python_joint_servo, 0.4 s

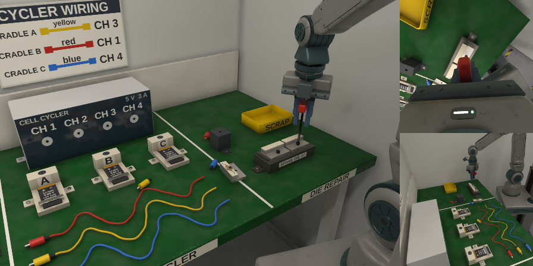R joints -7 1 -7 122 0 56 37, 418 -2 112, 1 0 -100, -61 -79 0, 17. Torso joints 366. Camera -254 433 489, 85 -21 -47, -25 -97 -2
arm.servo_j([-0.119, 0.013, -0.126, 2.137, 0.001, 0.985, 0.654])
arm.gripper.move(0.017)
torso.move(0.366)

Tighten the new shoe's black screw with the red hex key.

arm.servo_j([-0.106, 0.013, -0.116, 2.134, -0.001, 0.989, -0.243])
arm.gripper.move(0.000)
